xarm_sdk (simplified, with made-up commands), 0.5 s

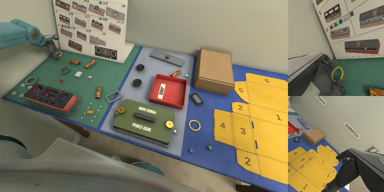R 314 -453 313, 0 0 -100, 100 0 0, 96, tips 15 -12 123, 21 106 124, 4 106 125. L 552 675 19, 3 -2 -100, -70 -71 -1, 24, tips 16 -20 107, 17 -73 108, 6 -45 63. Base. Head 18 57. Camera 157 22 471, 52 17 -84, 31 -95 0
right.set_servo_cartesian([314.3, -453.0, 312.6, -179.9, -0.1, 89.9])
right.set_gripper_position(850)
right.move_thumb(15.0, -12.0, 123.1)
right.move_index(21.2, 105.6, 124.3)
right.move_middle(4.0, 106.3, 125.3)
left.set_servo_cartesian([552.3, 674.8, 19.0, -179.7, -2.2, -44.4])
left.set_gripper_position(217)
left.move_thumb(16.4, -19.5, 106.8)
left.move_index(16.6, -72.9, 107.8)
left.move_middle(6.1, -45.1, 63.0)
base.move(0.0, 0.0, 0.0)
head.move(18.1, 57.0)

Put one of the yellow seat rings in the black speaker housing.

left.set_servo_cartesian([548.3, 673.3, 44.1, -179.8, -2.2, -44.3])
left.set_gripper_position(82)
left.move_thumb(16.2, -25.8, 104.8)
left.move_index(17.7, -65.6, 105.0)
left.move_middle(6.1, -44.3, 63.6)
